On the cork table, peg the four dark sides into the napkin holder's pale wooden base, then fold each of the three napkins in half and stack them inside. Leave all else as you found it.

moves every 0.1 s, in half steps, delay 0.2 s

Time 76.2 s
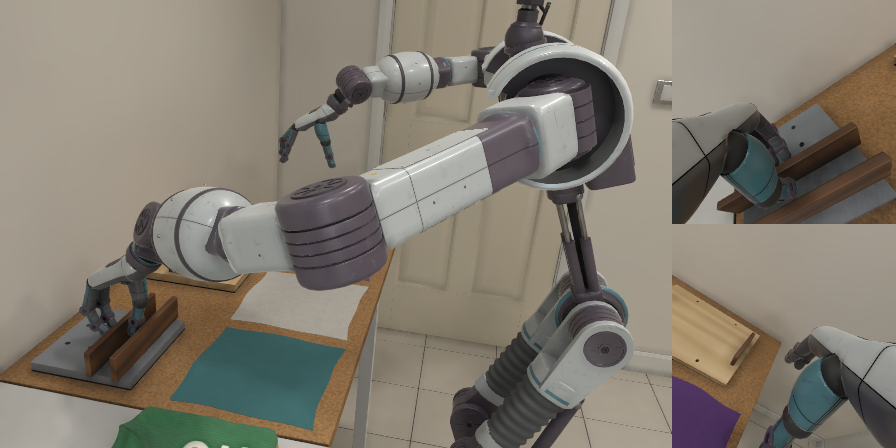C522 R489623683500600500402500522119t521486652i530630654m506630655e621554720 L406663509501600500598499478028t521466653i530418655m505418654e503572420

hold
Lt500497500i500502500m500502500
Lt500494500i500505500m500505500
Li500505500
Lt500495500i500506500m500505500
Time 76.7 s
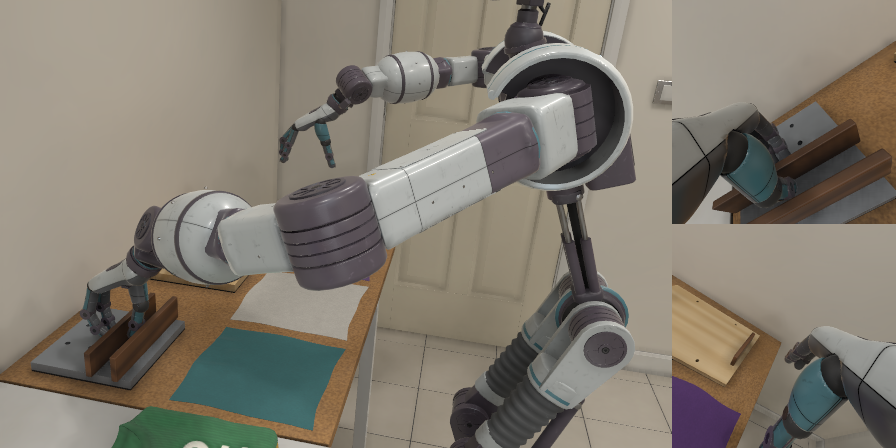C522 R489623683500600500402500522119t521486652i530630654m506630655e621554720 L406664509500600500598500478023t521464653i530420655m505420655e504572420

Lt500495500i500506500m500505500
Lt500495500i500506500m500505500
Lt500495500i500506500m500505500
Lt500500499i500501500m500505500
Lt500500499m500502500
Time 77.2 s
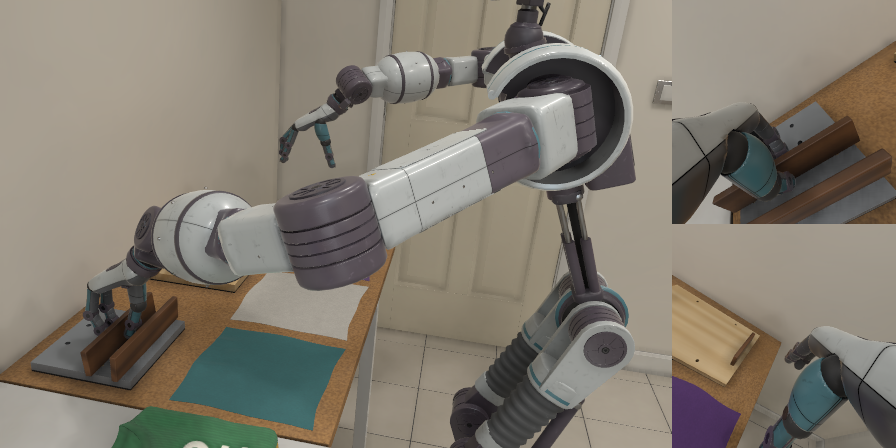C522 R489623683500600500402500522119t521486652i530630654m506630655e621554720 L406664509500600500598500478010t521458654i530428655m505427655e504572420

Lt501491498i500506498m501501499
Lt501484496i500510497m501502498
Lt502480494i499512495m501505497
hold
Li499512496
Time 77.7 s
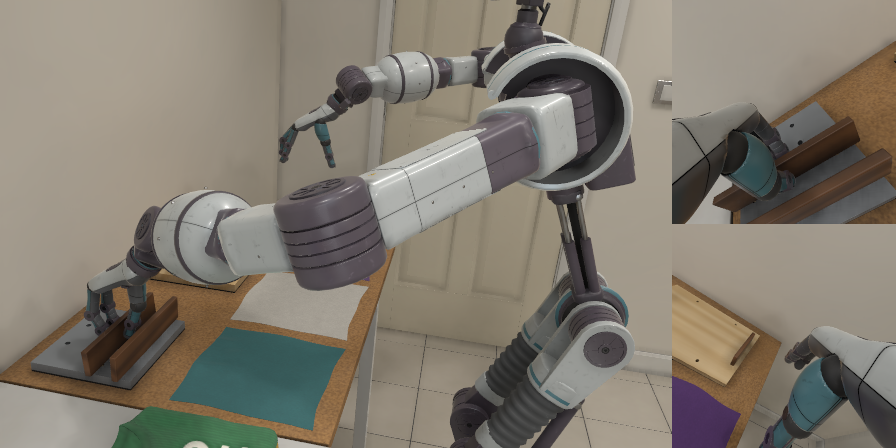C522 R489623683500600500402500522119t521486652i530630654m506630655e621554720 L406664509500600500598500478007t522457653i530430655m506428654e504572420

hold
hold
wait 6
L500498500
L500484500
L500468500
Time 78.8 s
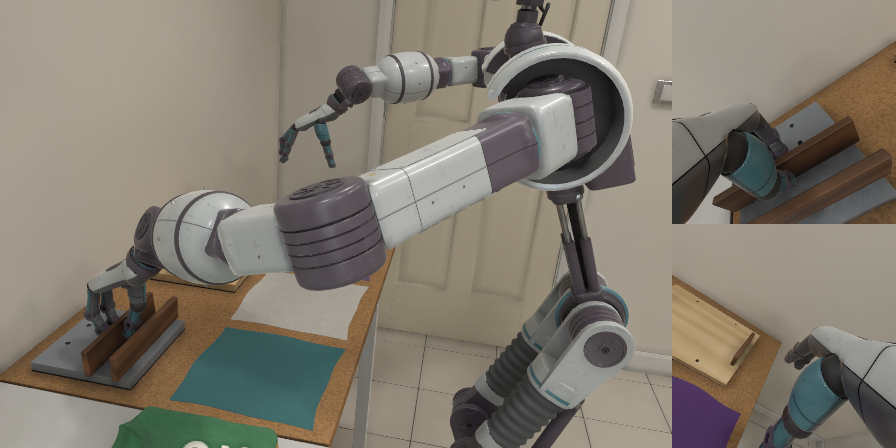C522 R489623683500600500402500522119t521486652i530630654m506630655e621554720 L406664509500600500598500478007t521456653i529429655m506429654e504572420

L500454502
L500444502
L500424502e503466488
L499410508e501460490
L501420538e487468509
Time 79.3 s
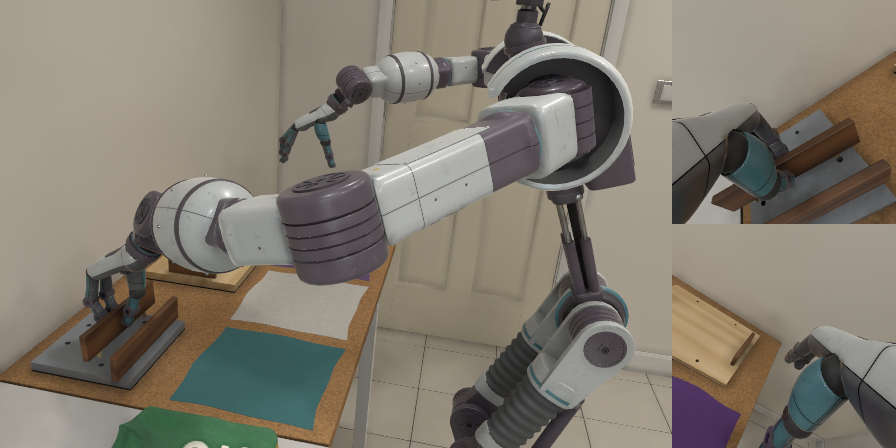C522 R489623683500600500402500522119t521486652i530630654m506630655e621554720 L406653509500600500598500478007t521456653i529429655m506429654e505567418

L503448573500500500500e469486533
L503476599e457500552
L502494607e454510562
L502500609500500502500e454510570
L502502607e455510572
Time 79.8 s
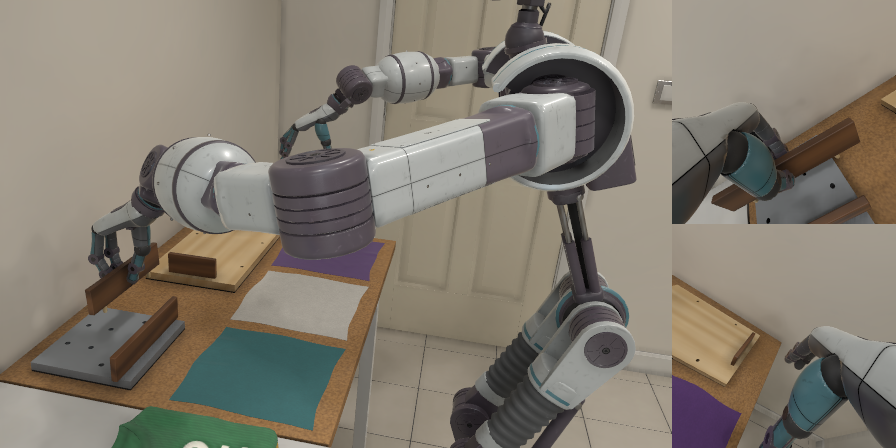C522 R489623683500600500402500522119t521486652i530630654m506630655e621554720 L406639525500600500598500478007t521456653i529429655m506429654e497564427

L504500607e457510574
L506500607e459512577
L504498607500500502500e461510579
L502500609e464510583
L504500609e468508585
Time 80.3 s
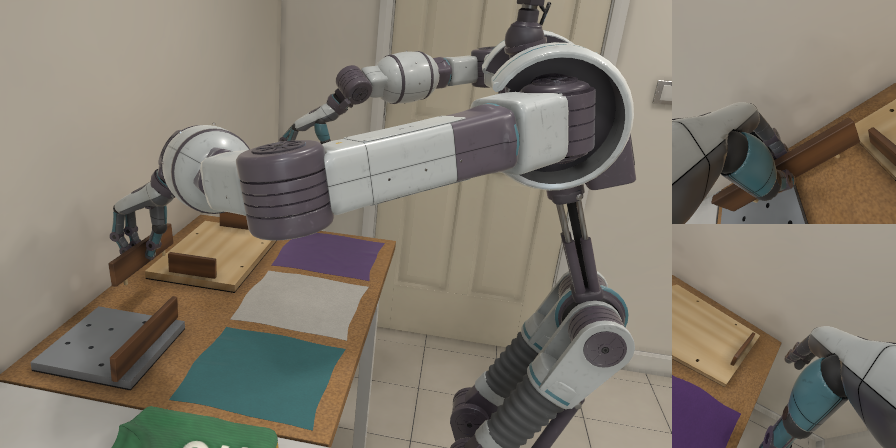C522 R489623683500600500402500522119t521486652i530630654m506630655e621554720 L407639553499600500598501478007t521456653i529429655m506429654e485567447

L504498607502500502500e470508588
L505500605e474508588
L504500607e478508592
L502498609500500504500e481506595
L504502607e485508597
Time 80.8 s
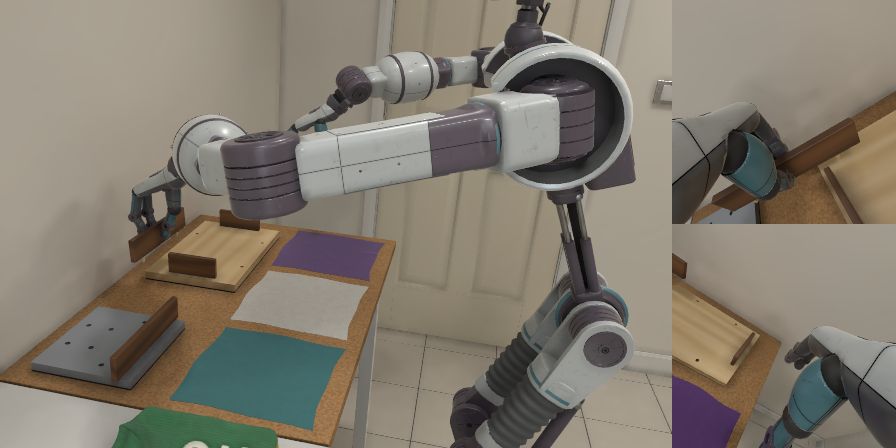C522 R489623683500600500402500522119t521486652i530630654m506630655e621554720 L408639581498600501598502478007t521456653i529429655m506429654e478569470

L506502607t503483495i500513495m500505498e489508597
L504498607e493504598
L504500607502500502500e497506600
L505502605502500504500e503506599
L503510595e508510591
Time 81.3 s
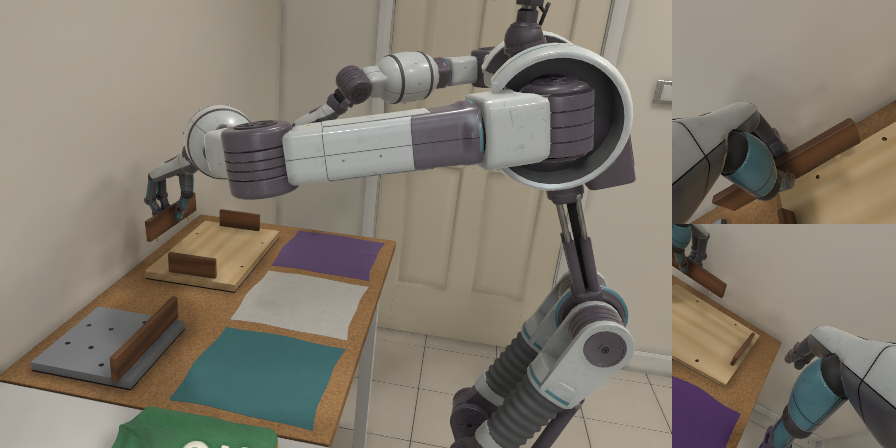C522 R489623683500600500402500522119t521486652i530630654m506630655e621554720 L409639610497600500598503478007t521457653i530430655m506429654e475571497

L503526577e511516579
L502550548e511528553
L500562524e511532531
L500562504
L500552498
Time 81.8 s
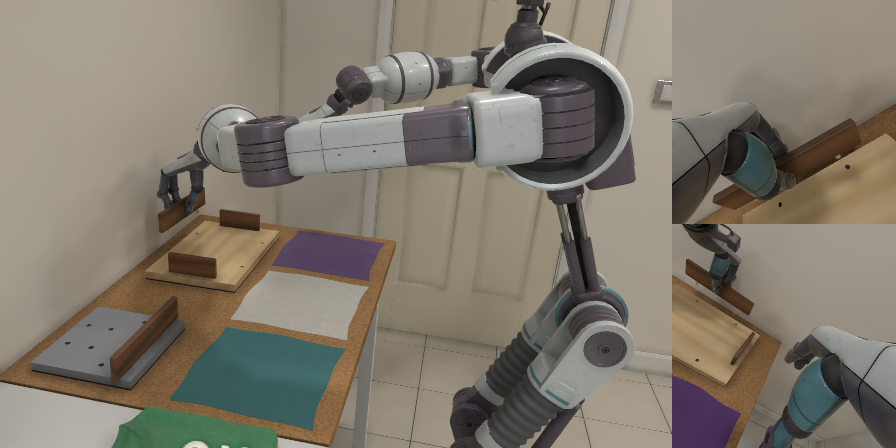C522 R489623683500600500402500522119t521486652i530630654m506630655e621554720 L409646630496600501598504478007t521457654i530430655m506429654e477576516

L500532498
hold
hold
hold
hold
